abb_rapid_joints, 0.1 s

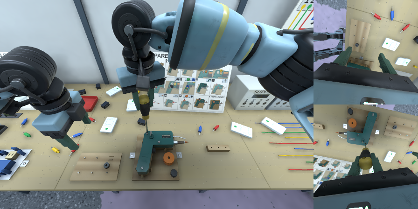R joints 130 6 -84 87 -78 98 -121, 463 39 238, -1 0 -100, -39 92 0, 31. L joints 127 57 -88 127 -80 95 -19, 397 235 178, 0 0 -100, 100 0 0, 80. Torso joints 390. Base. Head 0 45. Camera 202 0 496, 71 0 -71, 0 -100 0
T_ROB_R: MoveAbsJ [130.5,6.1,-83.7,86.7,-77.8,98.1,-120.7], vmax, fine, tool0;
T_ROB_R: g_MoveTo 30.9;
T_ROB_L: MoveAbsJ [127.2,56.8,-87.7,127.5,-79.9,95.1,-18.6], vmax, fine, tool0;
T_ROB_L: g_MoveTo 79.6;
Set_torso [390.3];
Set_base [0.0,0.0,0.0];
Set_head [-0.1,45.0];

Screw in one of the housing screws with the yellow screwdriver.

T_ROB_R: MoveAbsJ [130.4,6.2,-84.4,86.9,-77.8,97.4,-112.2], vmax, fine, tool0;
T_ROB_R: g_MoveTo 0.3;
Set_base [-0.2,0.2,0.0];
Set_head [-0.1,44.9];
